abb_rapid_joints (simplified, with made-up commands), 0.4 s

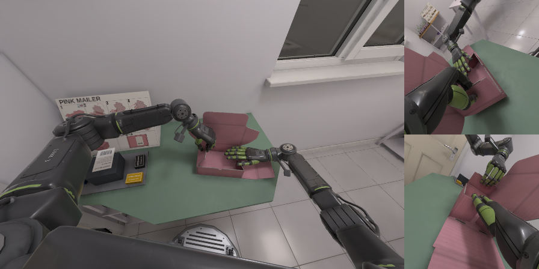R joints 34 30 -37 60 112 -79 -91, 456 -130 785, -11 50 -86, 2 86 50, 29, tips 54 104 75, 27 143 97, 4 153 102, -17 144 98, -40 122 86. L joints 72 36 -81 98 91 -61 -31, 443 53 908, 0 8 -100, -3 100 8, 0, tips 15 -36 123, 20 -50 124, 5 -51 124, -13 -50 121, -28 -54 110. Torso joints 438. Base. Head 9 49. Camera 98 12 1405, 65 10 -75, 15 -99 0
T_ROB_R: MoveAbsJ [33.6,29.6,-37.3,59.8,111.7,-78.6,-91.4], v10, fine, tool0;
T_ROB_R: g_MoveTo 29.2;
T_ROB_R: Set_thumb [54.3,103.9,74.5];
T_ROB_R: Set_index [26.7,143.3,96.9];
T_ROB_R: Set_middle [4.1,153.0,102.1];
T_ROB_R: Set_ring [-17.3,144.5,97.5];
T_ROB_R: Set_little [-39.9,122.2,85.5];
T_ROB_L: MoveAbsJ [71.9,35.9,-81.4,98.2,91.3,-61.4,-31.3], v10, fine, tool0;
T_ROB_L: g_MoveTo 0.0;
T_ROB_L: Set_thumb [14.9,-35.9,123.1];
T_ROB_L: Set_index [20.1,-50.1,124.2];
T_ROB_L: Set_middle [4.5,-50.8,124.2];
T_ROB_L: Set_ring [-12.8,-50.4,121.5];
T_ROB_L: Set_little [-27.6,-54.3,110.1];
Set_torso [438.2];
Set_base [0.0,0.0,0.0];
Set_head [8.5,48.6];

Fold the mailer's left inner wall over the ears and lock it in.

T_ROB_R: MoveAbsJ [33.9,28.8,-38.2,57.7,110.9,-79.0,-91.4], v30, fine, tool0;
T_ROB_R: g_MoveTo 29.9;
T_ROB_R: Set_thumb [55.4,103.2,76.5];
T_ROB_R: Set_middle [4.1,153.2,101.9];
T_ROB_R: Set_ring [-18.0,144.7,98.1];
T_ROB_R: Set_little [-40.7,118.2,89.9];
T_ROB_L: MoveAbsJ [71.4,36.2,-81.5,98.4,90.7,-60.4,-31.0], v10, fine, tool0;
T_ROB_L: g_MoveTo 10.0;
T_ROB_L: Set_thumb [14.8,-28.5,123.3];
T_ROB_L: Set_index [20.2,-58.9,124.5];
T_ROB_L: Set_middle [4.5,-59.1,124.9];
T_ROB_L: Set_ring [-13.2,-60.1,121.8];
T_ROB_L: Set_little [-27.8,-63.5,110.3];
Set_base [0.1,0.1,0.0];
Set_head [8.4,48.7];
